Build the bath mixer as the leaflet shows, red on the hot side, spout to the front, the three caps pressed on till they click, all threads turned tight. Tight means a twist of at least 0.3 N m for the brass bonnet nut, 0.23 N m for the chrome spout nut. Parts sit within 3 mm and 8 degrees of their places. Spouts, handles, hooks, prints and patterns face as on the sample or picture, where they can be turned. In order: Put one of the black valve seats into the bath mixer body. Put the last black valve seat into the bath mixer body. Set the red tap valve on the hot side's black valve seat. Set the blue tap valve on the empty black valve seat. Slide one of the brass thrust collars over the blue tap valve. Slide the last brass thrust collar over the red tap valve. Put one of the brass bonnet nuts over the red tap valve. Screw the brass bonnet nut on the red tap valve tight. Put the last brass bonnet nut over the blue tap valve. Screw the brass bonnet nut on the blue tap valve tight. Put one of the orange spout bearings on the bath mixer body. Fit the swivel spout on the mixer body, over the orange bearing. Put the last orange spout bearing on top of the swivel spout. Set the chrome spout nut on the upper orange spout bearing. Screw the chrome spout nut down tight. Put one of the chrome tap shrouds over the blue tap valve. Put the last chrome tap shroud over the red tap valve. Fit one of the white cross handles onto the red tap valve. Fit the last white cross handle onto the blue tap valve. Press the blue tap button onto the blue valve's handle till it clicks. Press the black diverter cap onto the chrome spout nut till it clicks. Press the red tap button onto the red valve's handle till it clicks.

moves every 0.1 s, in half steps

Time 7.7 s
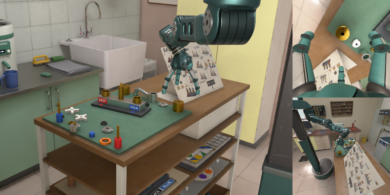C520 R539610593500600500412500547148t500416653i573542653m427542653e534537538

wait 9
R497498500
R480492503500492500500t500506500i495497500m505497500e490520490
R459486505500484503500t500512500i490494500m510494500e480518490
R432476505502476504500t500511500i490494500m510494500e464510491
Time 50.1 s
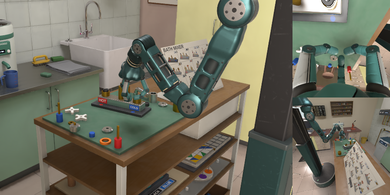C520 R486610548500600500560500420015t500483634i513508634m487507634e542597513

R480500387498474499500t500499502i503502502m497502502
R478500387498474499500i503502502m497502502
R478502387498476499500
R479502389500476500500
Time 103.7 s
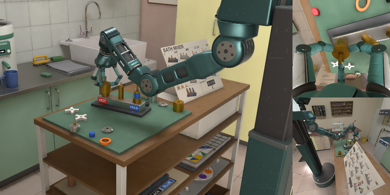C520 R456611596497600501532502405040t500471637i525514636m476514635e508590546

Ri484487489m514488491
Ri484487489m514488491
Rt500507496i492493495m508494496
R500502500t500500501i499500500m501500500
R500502500501500498500t500499500i501500500m499500500
R498502499499500496500t500498500i501501500m499501500
R498502499499480496500t500498499i502501500m498501500
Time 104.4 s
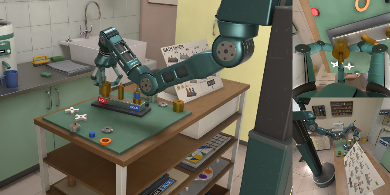C520 R456611596499600501533501406044t500468637i526515637m475515635e507589546

R498500499499446496500t500497500i502501500m498501501
R500500500501440498500t500503498i494497497m504498499
Rt500508497i488493494m509495496
R502500501t500511495i485491492m513492493
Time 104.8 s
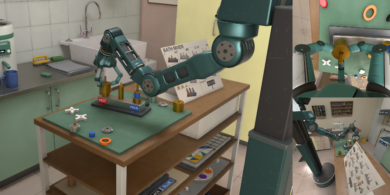C520 R456611596500600501560500420042t500469636i525515636m476514635e509591548

R500500500499504502500
R500500500500526500500t500509496m511494494
R500500500498562499500
R500500500500590500500
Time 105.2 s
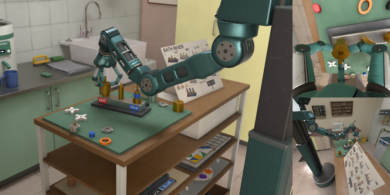C520 R456611596500600500534500406041t500469636i525514636m477513635e508590547

R500500500500600500500
R500500500500600500500
R502498501499600502500
R502498501502600501500
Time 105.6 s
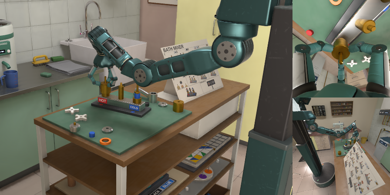C520 R456611596500600500463500407041t500469636i525514636m476514635e501580546

R500500500502602501500
R502498501500582500500t500505498i493496497m506497497
R502498501500546500500t500501500i499500500m501500500
R500500500500496500500t500499500i501500500m499500500
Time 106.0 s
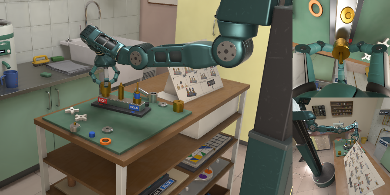C520 R456611597501600501425501434043t500469637i525515636m475514636e497565549

R499500497499446502500t500498500i501501500
R501502498499414502500t500498501i502501500m499501500
R500502500500400500500t500498502i502501501
R499500502501396498500t500498501m498501501
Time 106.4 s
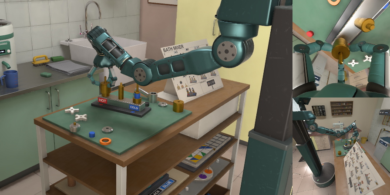C520 R456611596500600500477500403047t500466638i527516637m474515636e501580546

R502500501501394498500t500499501i502501502m498501502
R502500501500396500500m498501502
R502500501500396500500
R502500501500412500500t500507498i496498498m503498499
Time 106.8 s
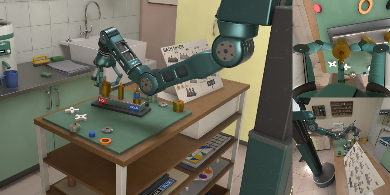C520 R456611596500600501550500413050t500465639i529517638m472516638e507589547

R502500501500454500500
R503500499500490500500
R501500498t500497500i499499499m505497500
Rt500500499i495497498m504498498
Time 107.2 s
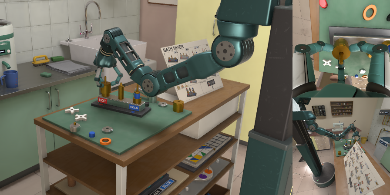C520 R456611596500600501559500419044t500468638i527515637m476514637e509591548

Rt500505497i490494495m508495495
Rt500510495i486492492m512493492
R499500502500516500500
R500500500500552500500t500509497
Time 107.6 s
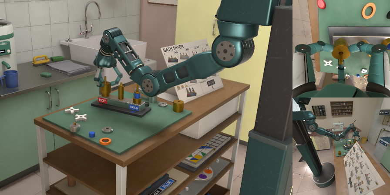C520 R456611596500600500552500414041t500470636i525514636m477513636e509590547

R500500500500584500500
R500500500500598500500
R500500500500602500500i488492493
R500500500500602500500
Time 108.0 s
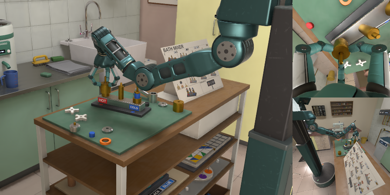C520 R456611596500600500484500401041t500470637i525514636m477514636e503584546

R501500498500600500500
R501500498500600500500
R503500499500586500500t500505498i493495496m507495496
R503500499500554500500t500501500i499499500m501499500
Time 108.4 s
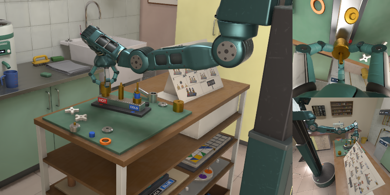C520 R456611597501600501427501431041t500470637i524514636m476514636e497568548

R501500498499508502500t500499500i501500500m499500500
R500500500499456502500t500498500i501501500
R500502500498418499500t500498500i502501500m499501500
R500502500500402500500t500498501i502501500m499501499
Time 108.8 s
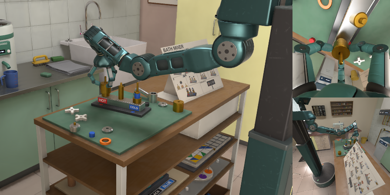C520 R456611596500600500456500410046t500467637i527515636m474515637e499574547

R500500500500396500500t500497501i503502502m497502500
R500500500500396500500t500498501i502501502m498501500
R500500500500396500500t500499501m498501502
R502500501500396500500m498501502
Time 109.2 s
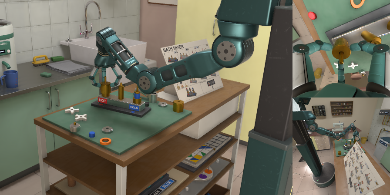C520 R456611596500600500529500404051t500465639i529517638m472516637e505587546

R502500501500404500500t500506498i497498498m503498500
R502500501500444500500t500507498i496498498
hold
R501500498500502500500t500497500i501501500m504498499
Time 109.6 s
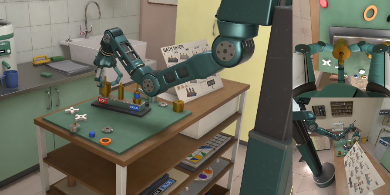C520 R456611597500600500560500420044t500470637i527516637m474515637e509591548

R501500498500514500500t500497501i498499499m502499499
R501500498500546500500t500502499i493496496m506496496
R500500500500580500500t500508497i487493493m511494493
R500500500500598500500t500510495i486492492m513492492
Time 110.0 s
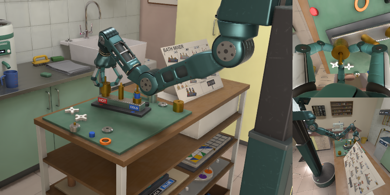C520 R456611596500600500532500405042t500469637i525514636m476514636e507589546

R500498500500600500500t500509496i488493493m512493493
R500498500500602500500
R500498500500602500500i488493494
R500498500500600500500
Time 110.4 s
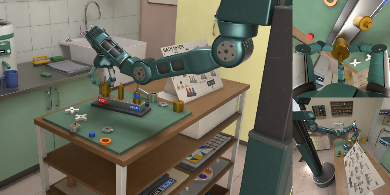C520 R456612596500600500453500412041t500469637i524514635m477514635e500578546

R502498501500592500500t500506498i492495496m509495496
R502498501502560501500t500502499i497499499m503498499
R500498500500518500500t500499500i501500500m499500500
R500500500500466500500t500498500
